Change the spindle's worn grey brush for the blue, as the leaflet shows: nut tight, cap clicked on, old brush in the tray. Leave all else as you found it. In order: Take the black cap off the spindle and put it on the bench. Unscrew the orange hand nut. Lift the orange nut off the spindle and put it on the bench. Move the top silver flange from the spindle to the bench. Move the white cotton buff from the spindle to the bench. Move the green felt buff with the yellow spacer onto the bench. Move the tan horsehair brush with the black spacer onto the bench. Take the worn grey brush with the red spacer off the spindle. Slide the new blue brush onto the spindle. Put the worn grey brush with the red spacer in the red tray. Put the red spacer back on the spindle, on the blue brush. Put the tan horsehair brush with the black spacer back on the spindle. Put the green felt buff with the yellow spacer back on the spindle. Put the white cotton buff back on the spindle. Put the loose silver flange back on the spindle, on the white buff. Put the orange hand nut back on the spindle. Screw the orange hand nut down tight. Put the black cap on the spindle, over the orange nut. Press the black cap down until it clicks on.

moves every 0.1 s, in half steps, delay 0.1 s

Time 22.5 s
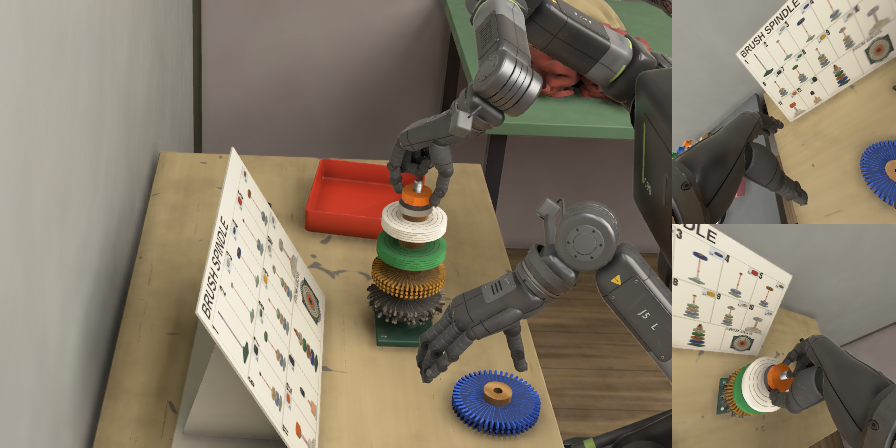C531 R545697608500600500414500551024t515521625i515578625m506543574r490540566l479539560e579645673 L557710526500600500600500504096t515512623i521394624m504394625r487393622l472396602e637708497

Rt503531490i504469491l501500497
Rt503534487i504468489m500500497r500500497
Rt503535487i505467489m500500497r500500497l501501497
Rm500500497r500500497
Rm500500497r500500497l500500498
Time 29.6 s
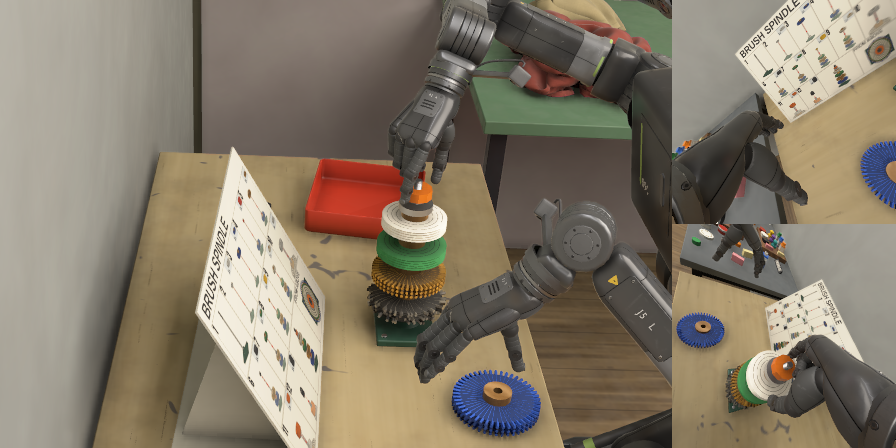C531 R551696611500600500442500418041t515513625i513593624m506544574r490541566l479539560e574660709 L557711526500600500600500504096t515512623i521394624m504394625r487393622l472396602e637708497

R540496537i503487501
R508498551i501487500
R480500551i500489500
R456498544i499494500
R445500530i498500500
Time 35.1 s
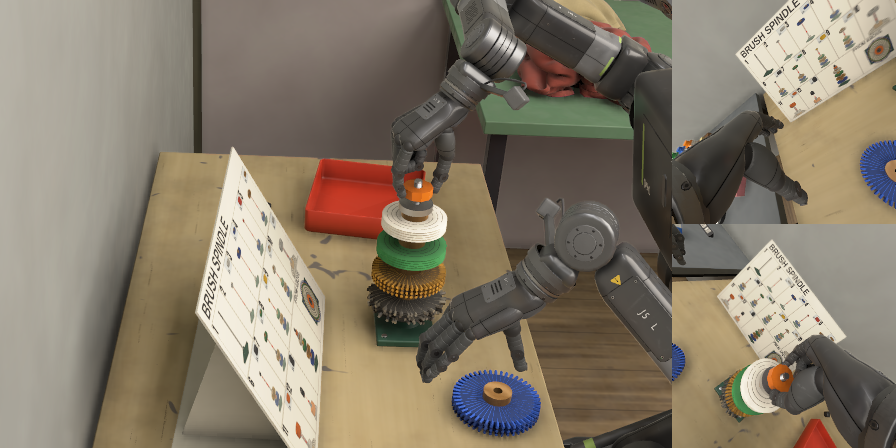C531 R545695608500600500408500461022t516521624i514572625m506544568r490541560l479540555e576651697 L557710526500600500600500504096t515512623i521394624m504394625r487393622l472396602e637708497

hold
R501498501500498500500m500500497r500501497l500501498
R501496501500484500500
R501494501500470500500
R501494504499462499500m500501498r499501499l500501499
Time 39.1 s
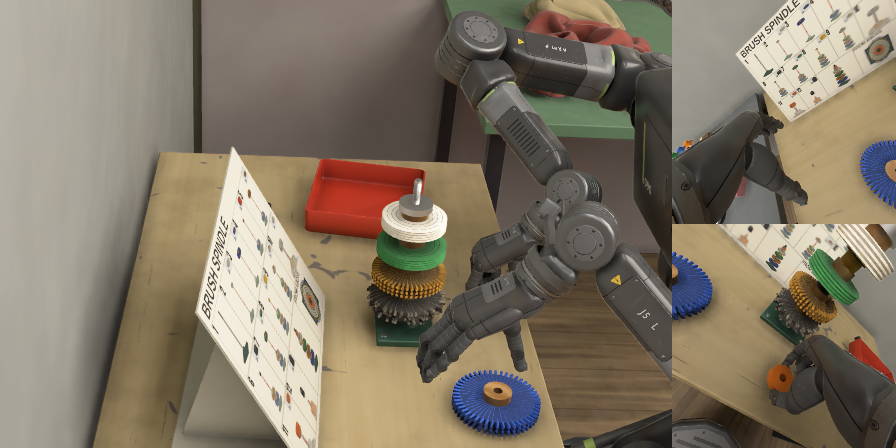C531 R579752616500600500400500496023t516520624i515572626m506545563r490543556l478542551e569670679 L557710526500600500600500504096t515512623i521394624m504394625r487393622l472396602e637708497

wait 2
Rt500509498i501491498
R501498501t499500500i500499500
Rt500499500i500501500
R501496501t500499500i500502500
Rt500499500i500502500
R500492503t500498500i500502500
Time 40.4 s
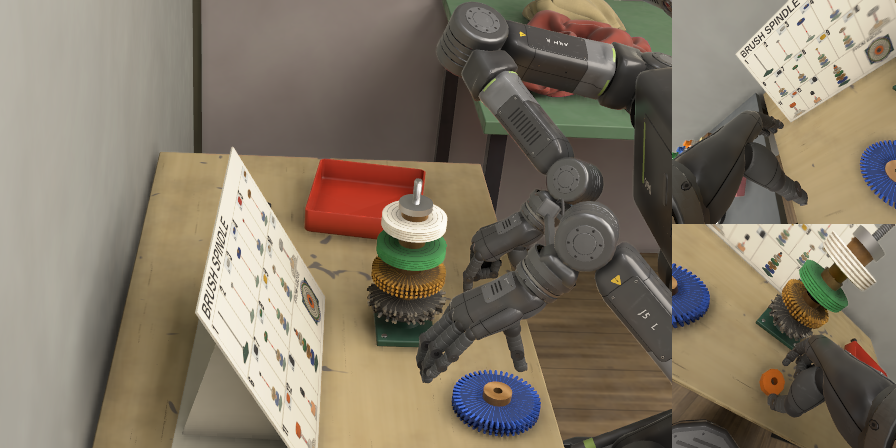C531 R578742617500600497400500496035t515512625i515581626m506543569r490542560l478539555e570663688 L557710526500600500600500504096t515512623i521394624m504394625r487393622l472396602e637708497

R469396534479500499500r500499505l501500502e527450609 Le501500499
R469394534479500499500m500500502r500500502e537454605
R470396533479500499500r500500502l501500502
R469396531477500500500l500500502
R467396533477500500500
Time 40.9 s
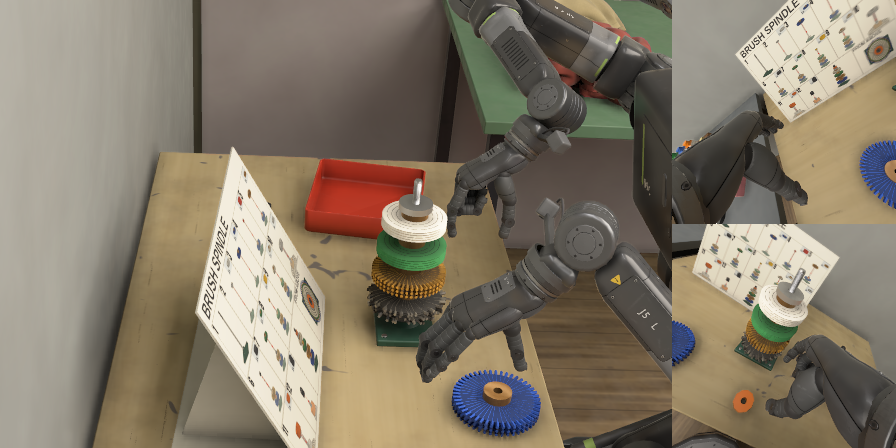C531 R570716625501598478400500496043t515507624i515587626m506543574r490541566l479539558e579653715 L557710526500600500600500504096t515512623i521394624m504394625r487393622l472396602e637708497

R460404525476500499500
R450418516476500499500
R432442492476500499500
R419468470477500500500e489520497
R422490456480500500500e477520477
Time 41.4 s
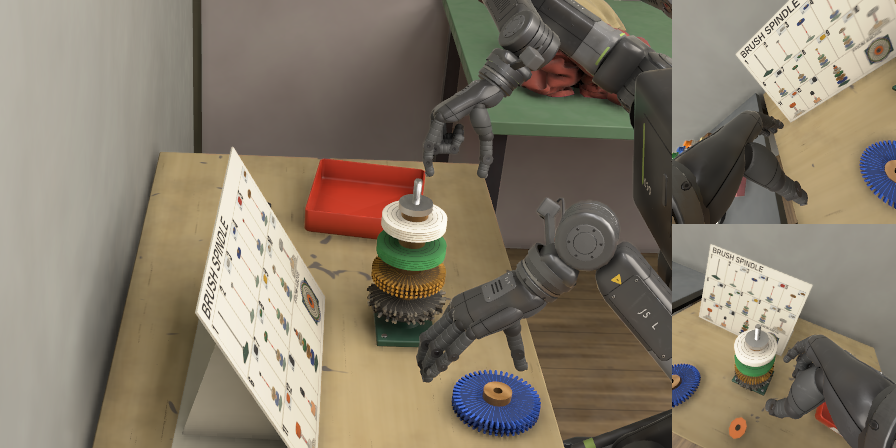C531 R556696626502591459400500496043t515507624i515587626m506543574r490540566l478539559e584656726 L557710526500600500600500504096t515512623i521394624m504394625r487393622l472396602e637708497

R436498450483500500500
R463506443
R486508441
R500512452499502501500
R503516469t499502500i500498500
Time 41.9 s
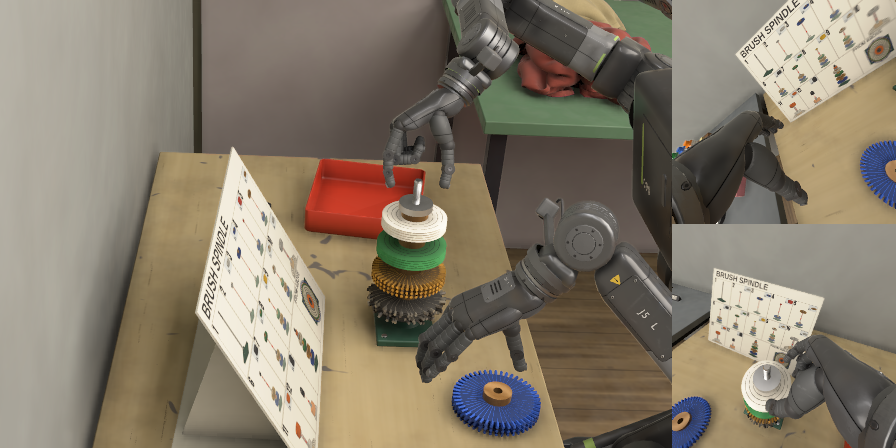C531 R545696612503587451400500495043t515507624i515587626m506543574r490540566l478539559e577658715 L557710526500600500600500504096t515512623i521394624m504394625r487393622l472396602e637708497

R503520486t499504500i500496500
R501520496t500504500
R503514500t500504500i500496500
Rt500502500i500498500
Rt501507499i501492499m500500499r500500498l501500499
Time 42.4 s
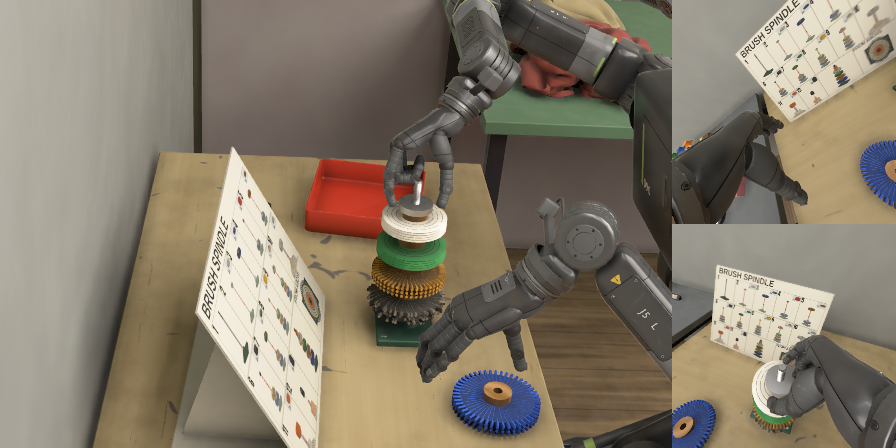C531 R545701609502587450400500496036t515511624i515582626m506543574r490541566l478539559e576660713 L557710526500600500600500504096t515512623i521394624m504394625r487393622l472396602e637708497

Rt500503500i500497500m500500501r500499500l501500500
Rt500507500i500495500m500500501
Rt500502500i500499500r500500501l500500501
Rt501506499i501492499m500500499r500501499l500500499
Rt501512498i501486498m500500497r500500497l500500497
Rt501516498i502482497r500500497
Rm500500497r500500497l501501497
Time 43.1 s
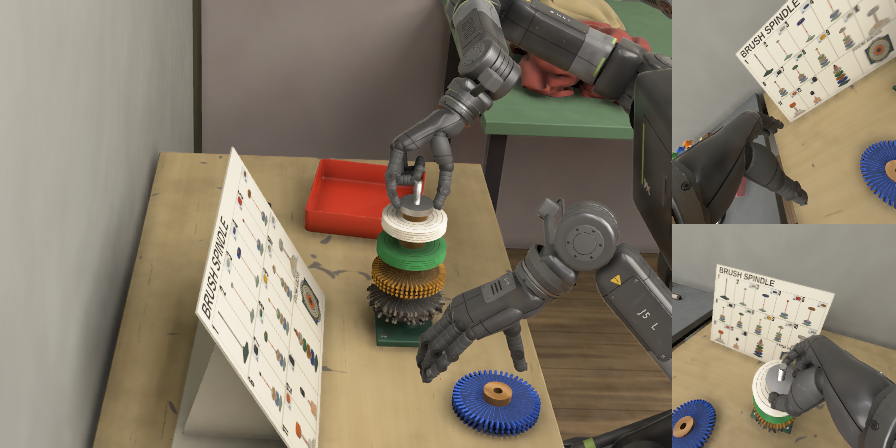C531 R545701608502587450400500496028t515517624i515577625m506543572r490540564l479539557e576660713 L557710526500600500600500504096t515512623i521394624m504394625r487393622l472396602e637708497

Rt501517497i502482496m500500497r500500497
Rm500500497r500500497l501501498
Rm500500497r500500497l500500498
Ri501482497m500500497r500500497l500500498
hold
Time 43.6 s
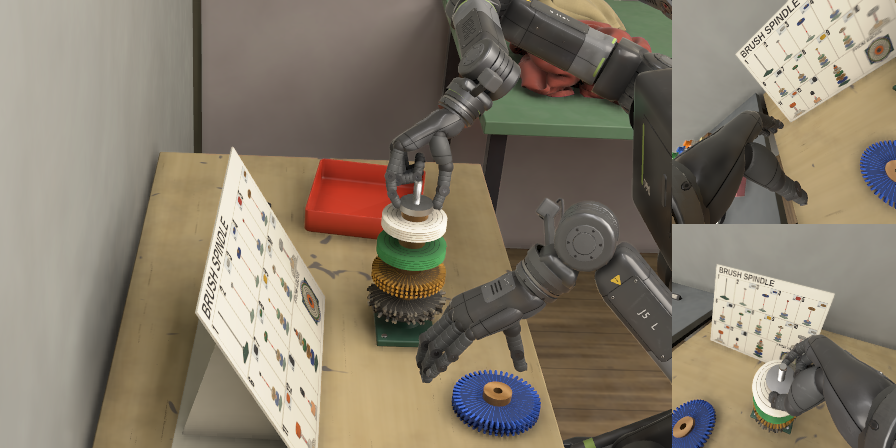C531 R545701608502587450400500496028t515517624i515576625m506544567r490540559l479540553e576660713 L557710526500600500600500504096t515512623i521394624m504394625r487393622l472396602e637708497

R503486503m500500497r500501498l500501498
R503466503
R501442501
R503420503m500501498r500501499l500501499
R494424511e514468503
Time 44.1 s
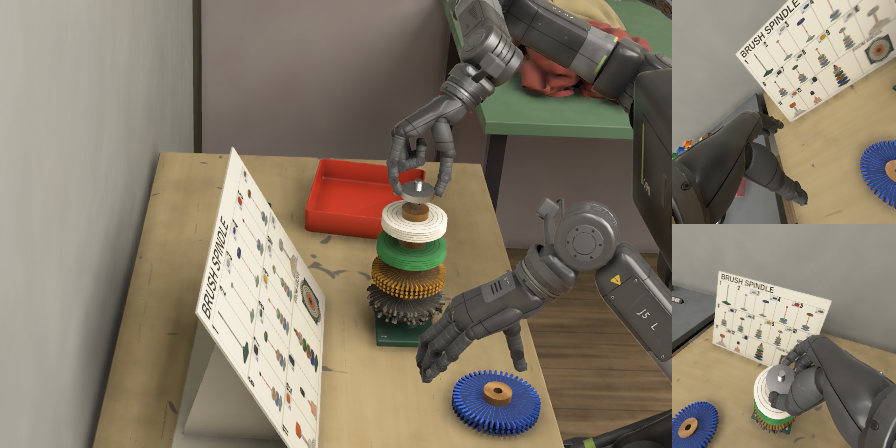C531 R545691609502587450400500496028t515517624i515576625m507544564r490541557l478541551e577656713 L557710526500600500600500504096t515512623i521394624m504394625r487393622l472396602e637708497

R480446525e514480514
R458474545t500517497r499501499
R438492565
R426510576
R425528581
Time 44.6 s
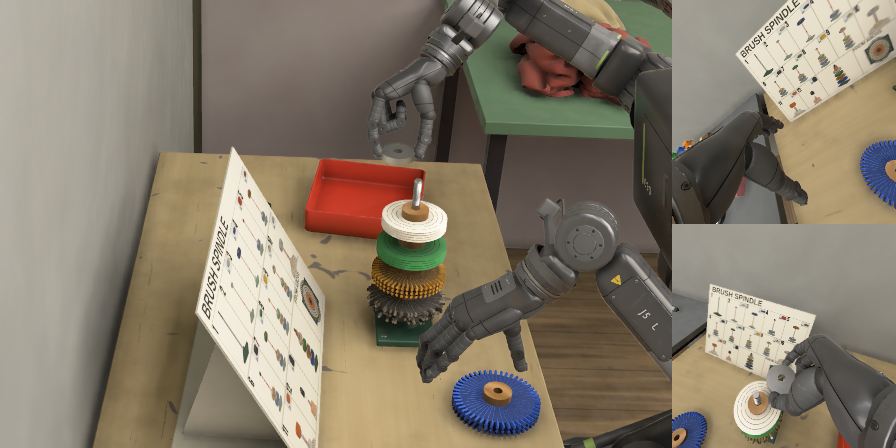C531 R533685620502587450400500496028t515517624i515576625m507545563r490542556l478542551e580657721 L557710526500600500600500504096t515512623i521394624m504394625r487393622l472396602e637708497

R429546576
R436562569
R441574565
R442578564
R442578564e504542521
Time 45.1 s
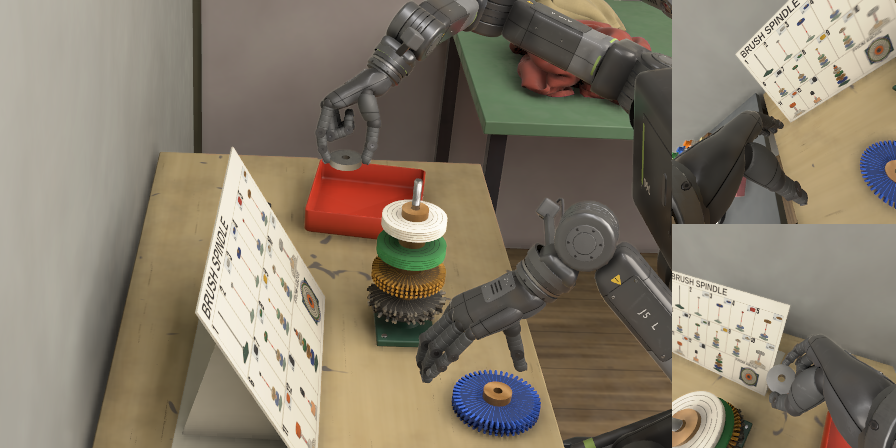C531 R516701638502587450400500496028t514518624i515576625m507545563r490542556l478542551e582670730 L557710526500600500600500504096t515512623i521394624m504394625r487393622l472396602e637708497

R442578564
R442576564
R442578564
R439576564
R442576564
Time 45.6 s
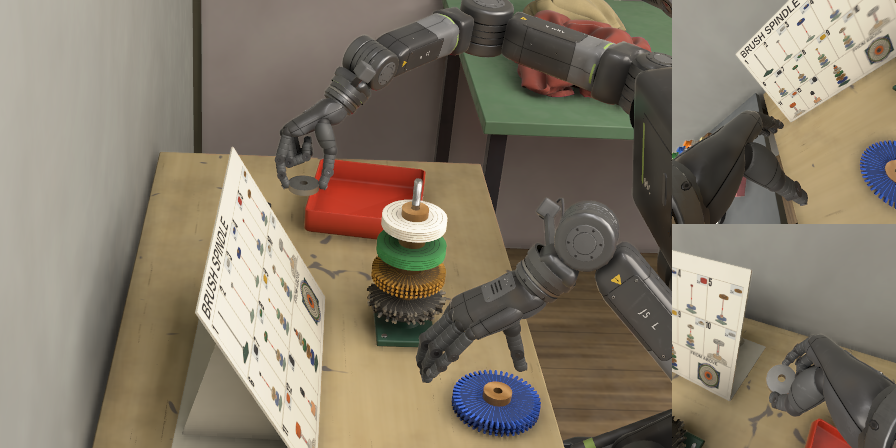C531 R500722653502587450400500496028t514517624i515576625m507545563r490542556l478542551e582681733 L557710526500600500600500504096t515512623i521394624m504394625r487393622l472396602e638708497

R442578564
R442578564
R445574558
R452566551
R463562540500500500500
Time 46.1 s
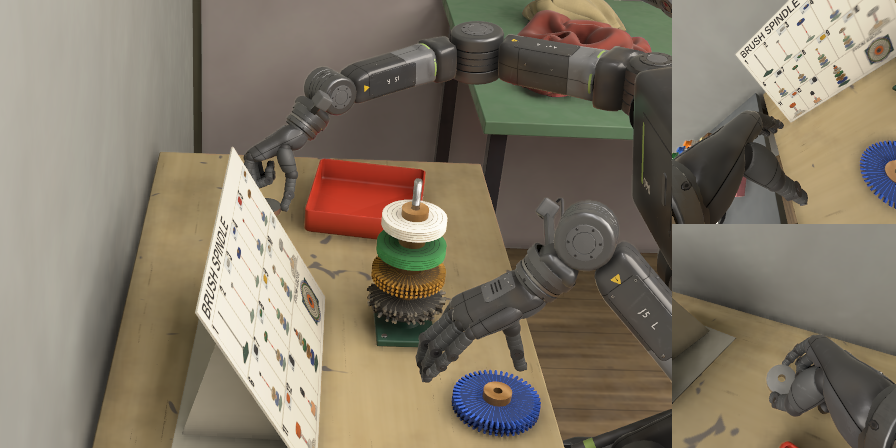C531 R486742668502587450400500496028t514518624i515576625m507545563r490542556l478542551e580694729 L557710526500600500600500504096t515512623i521394624m504394625r487393622l472396602e638707497

R479558524
R490548513
R497532506
R501516501
hold
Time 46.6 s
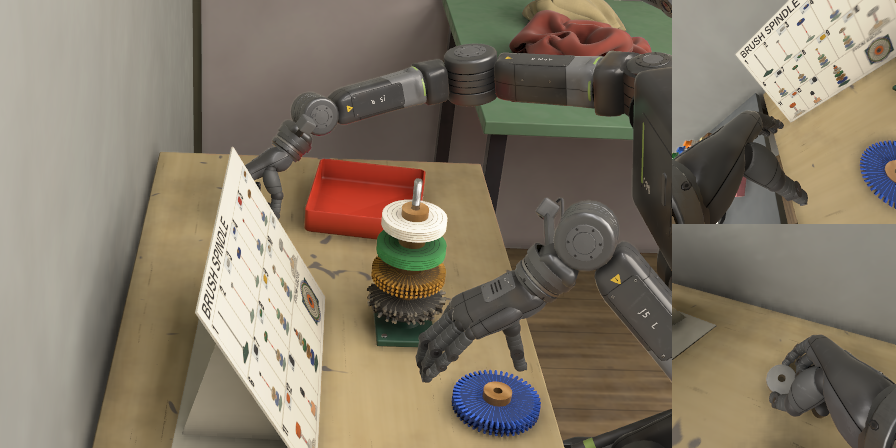C531 R482753672502586450400500496028t514517624i515576625m507545563r490542556l478542551e579700725 L557710526500600500600500504096t515512623i521394624m504394625r487393622l472396602e638707497

hold
hold
Rt502513498i502486498r500501500
R503500500t500504500i500495500
Rt500499500i500501500r500499500
Ri500501500r500499500
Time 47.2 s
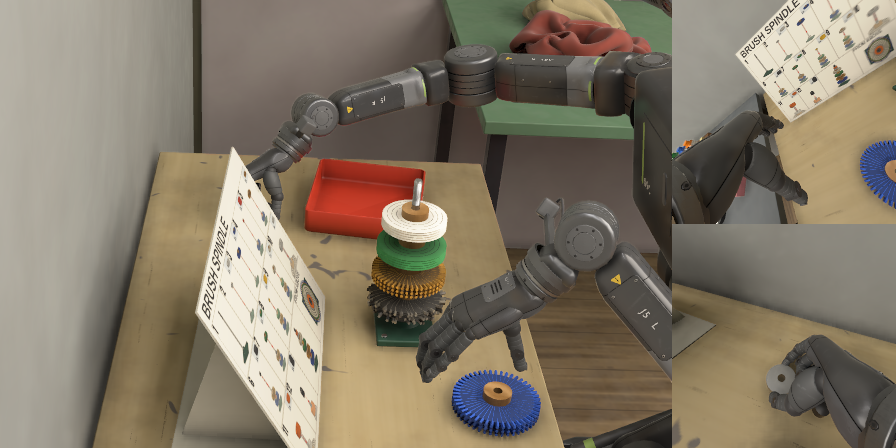C531 R483753672502587450400500496029t515516624i515577626m507545563r490543556l478542551e579700725 L557710526500600500600500504096t515512623i521394624m504394625r487393622l472396602e638707497

R501498501t500499500i500502500
R503494500t500498500i500502500
R508478497t500494500i500506500m500500502r500500501l500499501
R517460489t500494500i500506500m500499506r500498503
R538446473t500496500i500503500m500500506r500499506l501498505
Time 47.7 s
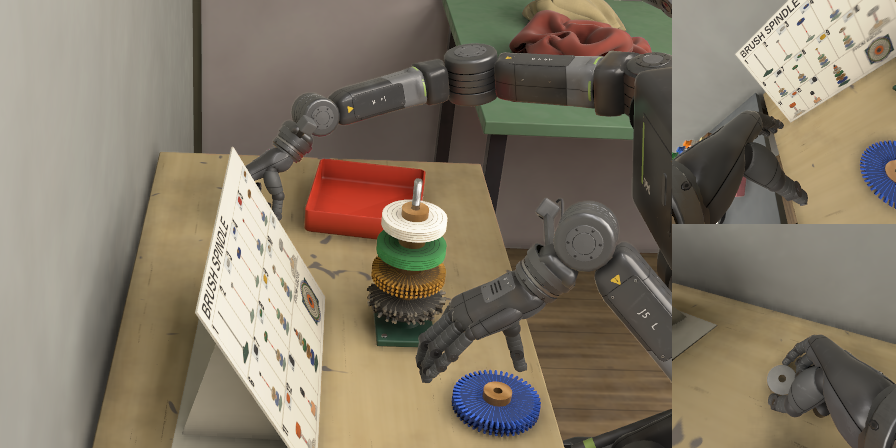C531 R483750671502587450400500496036t515512624i515582626m507544564r490542557l478541551e579698727 L557710526500600500600500504096t515512623i521394624m504394625r487393622l472396602e638708497

R559442455t500502500m500499509r500499509l501498508
R572436442t501508500i501494500m500500506r500500506l501499506e517446534
R578434436t500502500i500499500l500500504
R578434436t500503500i500497500l500500501
R579436438t500497500i500501500
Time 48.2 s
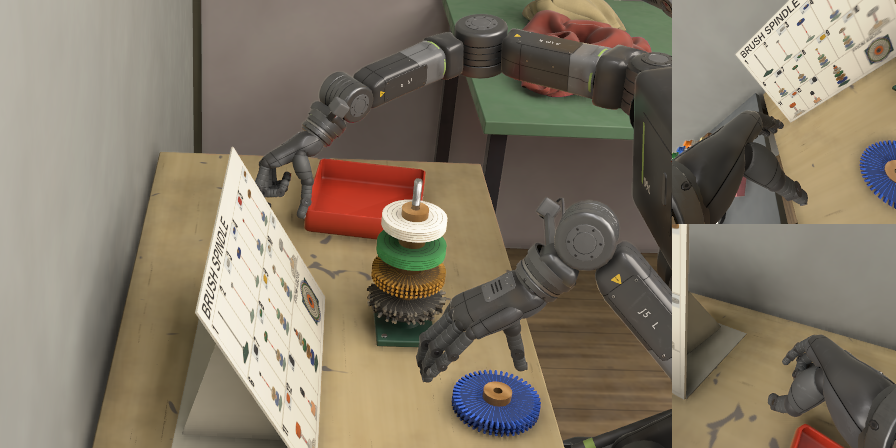C531 R499735658502587450400500496033t515514624i515581626m507544574r490540566l479539559e583686735 L557710526500600500600500504096t515512623i521394624m504394625r487393622l472396602e638707497

R579434438t500498500
R579432438
R578432436
R578432436
R578434436
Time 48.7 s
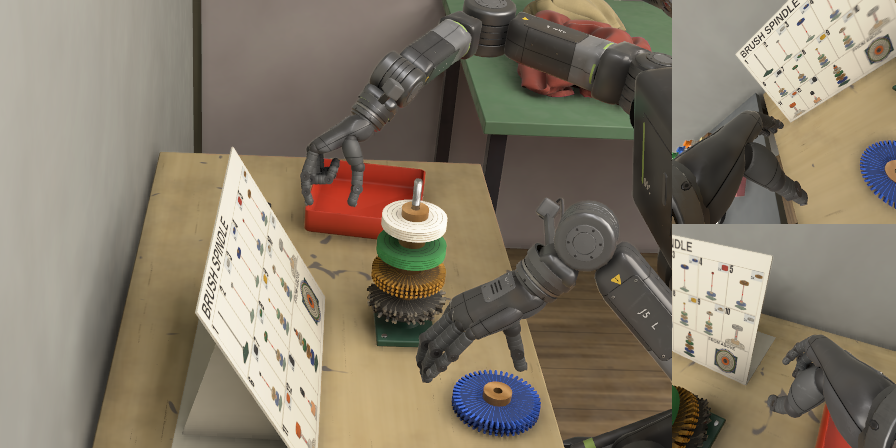C531 R518719642502587450400500496035t515513624i515581626m506544574r490540566l479539559e584677735 L557710526500600500600500504096t515512623i521394624m504394625r487393622l472396602e638707497

R578434436e489456475
R578434436e489452472
R578436439
R569442442
R558454442
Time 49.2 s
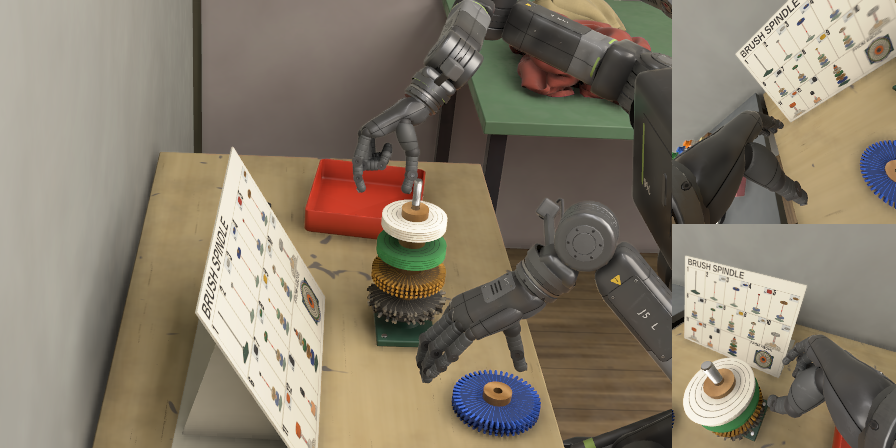C531 R538703625502587450400500496035t515513624i515582626m506544574r490540566l479539559e581666727 L557710526500600500600500504096t515512623i521394624m504394625r487393622l472396602e637708497

R538474439
R521492436
R510506448
R506514463t500503500i500497500
R504520482t500505500i500495500
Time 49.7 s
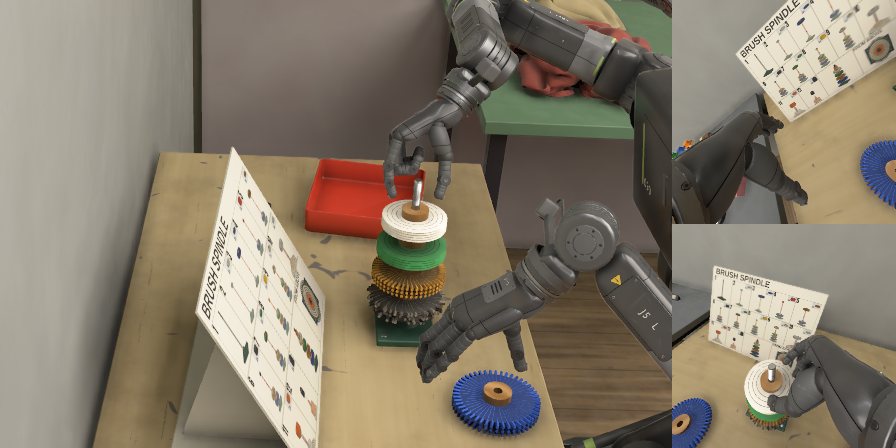C531 R545700610502587450400500496035t515513624i515581626m506544574r490540566l479539559e575663714 L557710526500600500600500504096t515512623i521394624m504394625r487393622l472396602e637708497

R503520494
R503514500
Rt500509499i500492499m500500498r500500499l500500499
Rt500501500i500496500m499500500r500500501l501500500
Rt501508499i501491499m500500499r500500499l500500499
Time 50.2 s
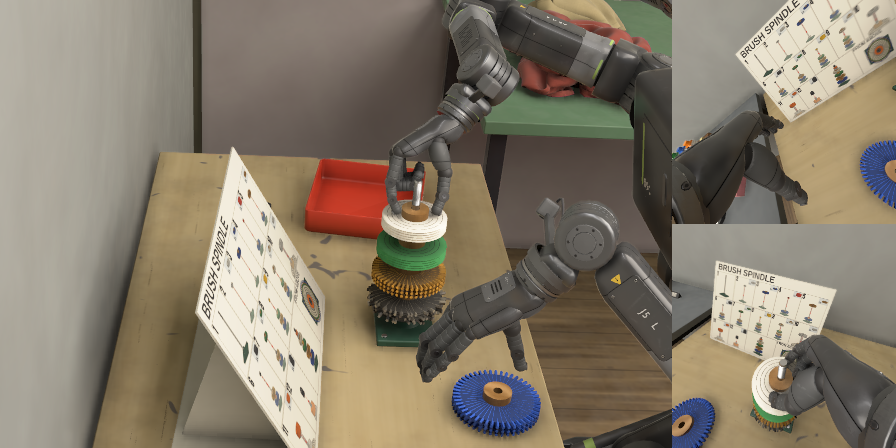C531 R545703609502587450400500496023t515521624i515574625m506544573r490540565l478539559e575665713 L557710526500600500600500504096t515512623i521394624m504394625r487393622l472396602e637708497

Rt501512498i502485497m500500497r500500497l501500497
Rt501515497i502483496
Rt501516497i502482496m500500497r500500497
Rm500500497r500500497l500500498
Rt501516496m500500497l500500498
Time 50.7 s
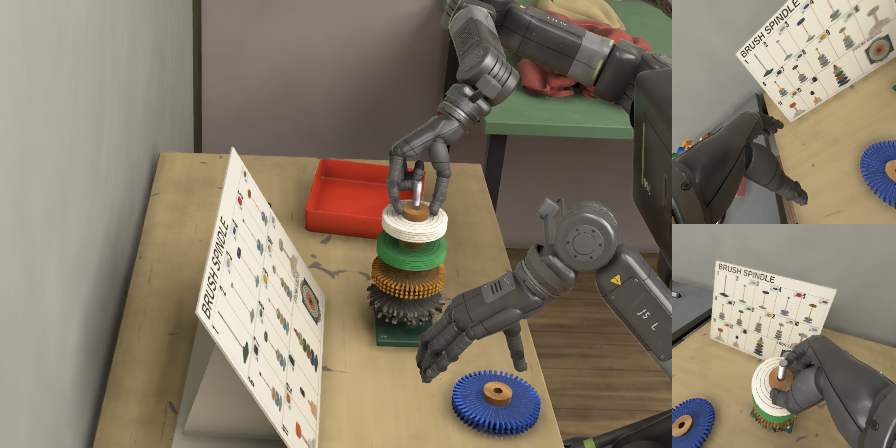C531 R545703609502587450400500496020t516522624i516571625m506544569r490540561l479539556e575665713 L557710526500600500600500504096t515512623i521394624m504394625r487393622l472396602e637708497

Rm500500497r500500497l500501498
hold
Rm500500497r500501497l500501498
R503488503
R503468503
R501440501m500501498r500501499l500501499e510464499
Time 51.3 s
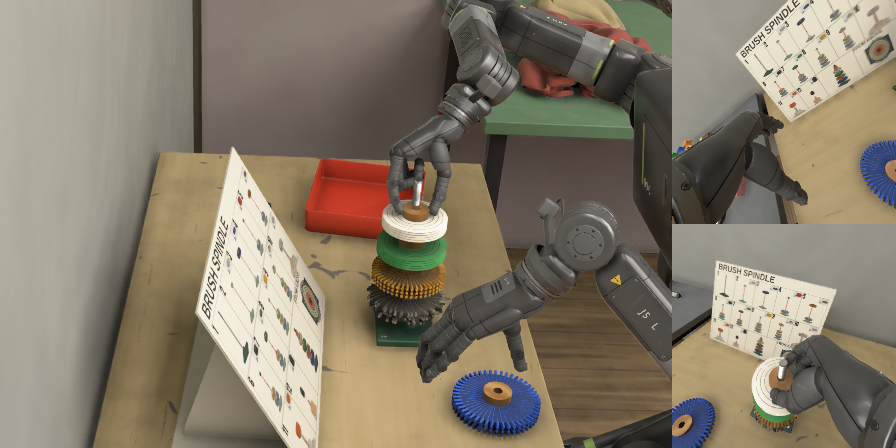C531 R545702609502587450400500496020t515523624i516572626m506544564r490541557l479540552e575664713 L557710526500600500600500504096t515512623i521394624m504394625r487393622l472396602e637708497

R501416501
R501404504
R500408506r499501499l500501499
R492430517
R480458537
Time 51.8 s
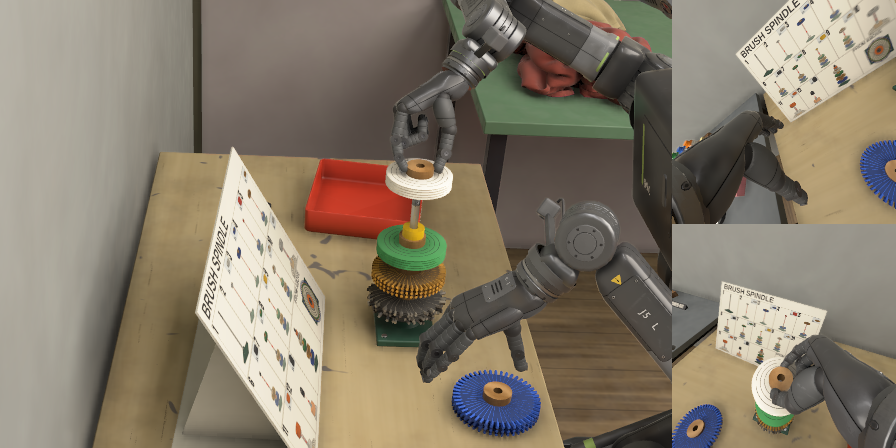C531 R545682609502587450400500496021t515522624i516571626m506545563r490542556l478542551e578654713 L557710526500600500600500504096t515512623i521394624m504394625r487393622l472396602e637708497

R463480562
R450494583
R442504595
R436516595
R436534583e514534545
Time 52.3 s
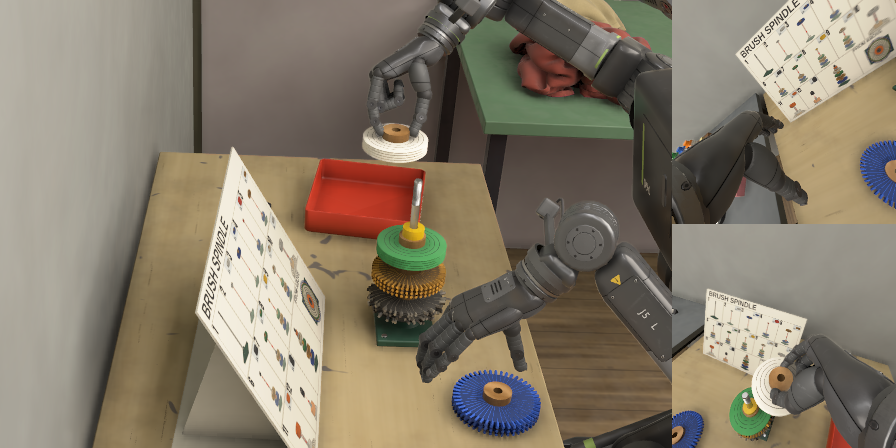C531 R533679627502587450400500496021t515522624i516571626m506545563r490542556l478542551e582660726 L557710526500600500600500504096t515512623i521394624m504394625r487393622l472396602e637708497

R435556568
R436576549
R441592534
R445598524
R448598518
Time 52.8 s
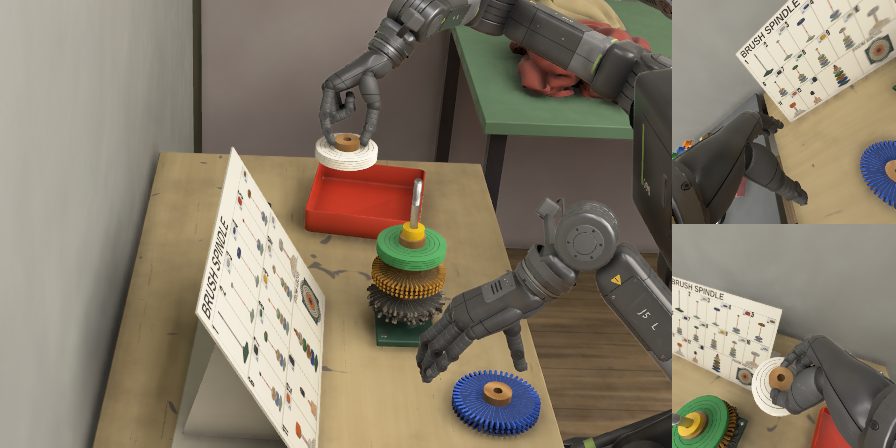C531 R516697641503587450400501496021t515522624i516571626m506545563r490542556l478542551e582672732 L557710526500600500600500504096t515512623i521394624m504394625r487393622l472396602e637708497

R448600516
R448600516
R448600516e487546484
R449600517e487544479
R450594516
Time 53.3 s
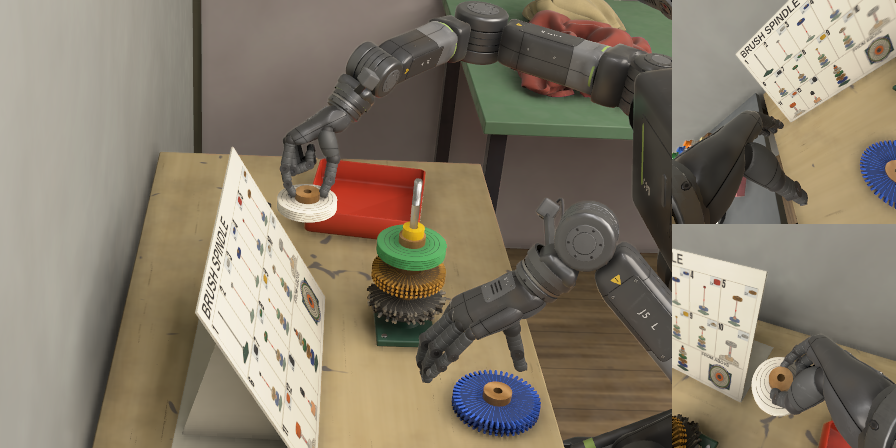C531 R502723644503587450400501496021t515522624i516571626m506545563r490542556l478542551e579685728 L557710526500600500600500504096t515512623i521394624m504394625r487393622l472396602e637708497

R458588514
R469578511
R480564508t502516496r500501500
R490550504
R497534503
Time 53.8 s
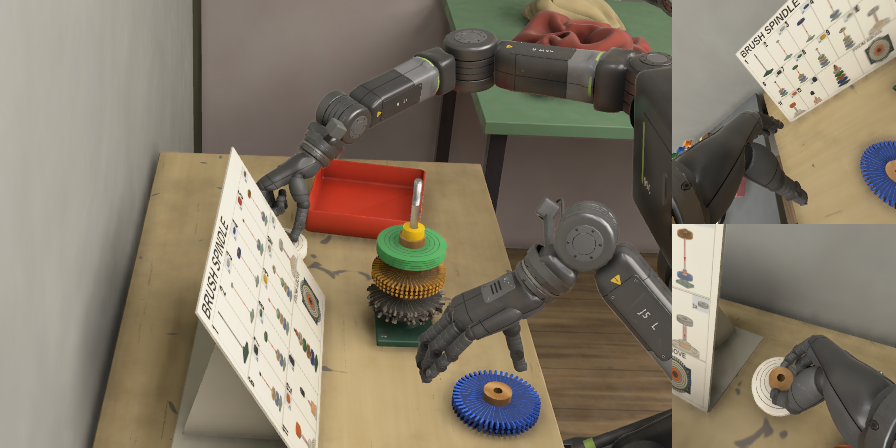C531 R494744647503587450400501496021t515522624i516571626m506545563r490542556l478542551e577695723 L557710526500600500600500504096t515512623i521394624m504394625r487393622l472396602e638707497

R501518501
hold
hold
hold
Rt502513498i501486497
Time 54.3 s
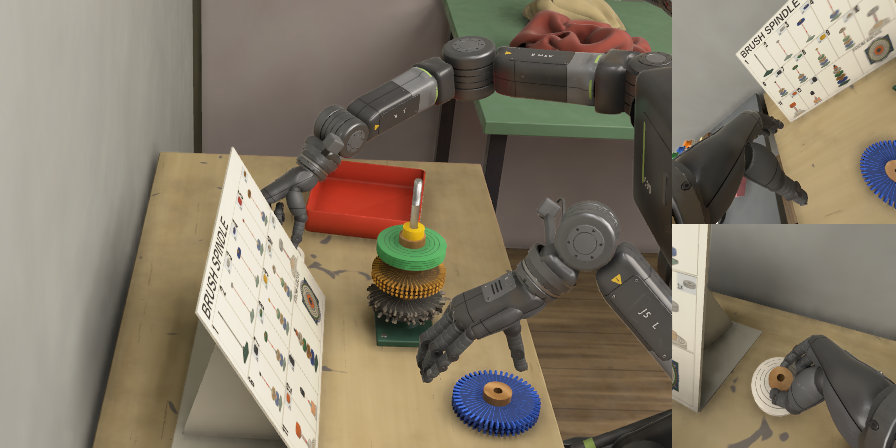C531 R493748647502587450400500496021t516522624i516571626m506545563r490543556l478542551e577696723 L557710526500600500600500504096t515512623i521394624m504394625r487393622l472396602e638707497

R501498501t500505499i500495499
Rt499500500i500501500
Rt499499500i500502500
R501496501t500499500i500502500
R503492503t500498500i500502500
R507478499t500495500i500505500m500500501r500500501l500499501
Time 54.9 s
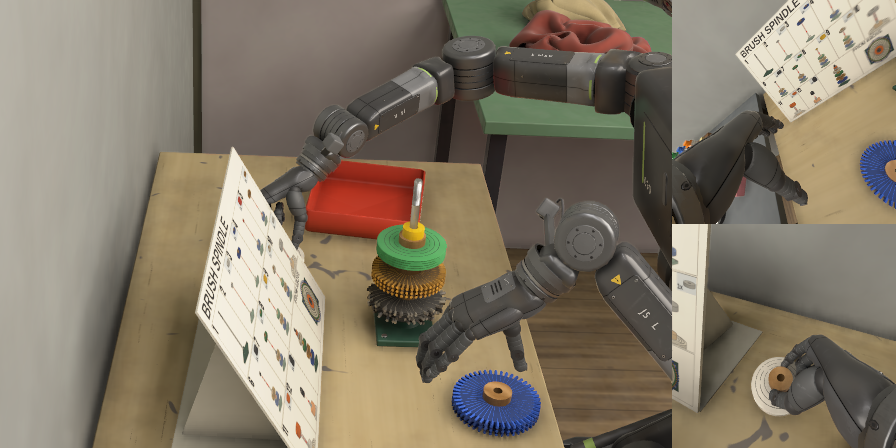C531 R493748647502587450400500496025t516520624i516574626m506545563r490543556l478542551e577696723 L557710526500600500600500504096t515512623i521394624m504394625r487393622l472396602e638707497

R514458494t500497500i500503500m500499504r500498502l501498502
R537440483t500494500i500506500m500499506r500499504l500499502
R558430473t499496500m500500506r500499503l501498505
R572424465i499503500m500500506r500499506
R576422463m500500505
